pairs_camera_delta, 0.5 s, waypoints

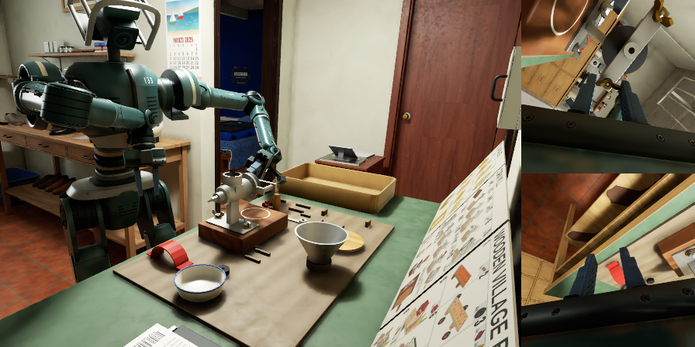R -320 52 990, 13 99 -6, 90 -9 42, 33. L -40 12 1073, -38 34 -86, 36 -80 -47, 33. Base. Camera 450, 3 -96 -27

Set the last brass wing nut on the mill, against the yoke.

R: position x=+0 y=+0 z=+0 rotation rx=+0.0 ry=+0.0 rz=+0.1 | L: position x=+1 y=+1 z=+0 rotation rx=-6.4 ry=+1.9 rz=-8.9 grip=-6 | base forward=+0 left=+0 turn_left=+0.0
